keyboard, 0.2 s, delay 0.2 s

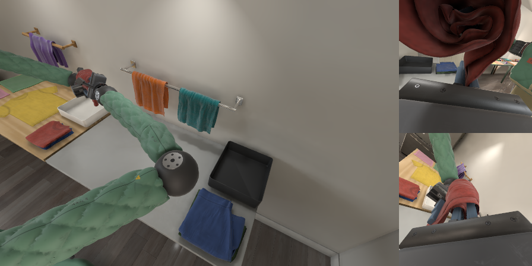R -484 487 806, -68 8 73, 32 -86 40, 6. L -482 564 782, 68 -8 -73, -73 0 -68, 4. Base. Camera 1011, 6 70 71, 100 -9 0

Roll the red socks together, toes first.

R> x3 L> z20
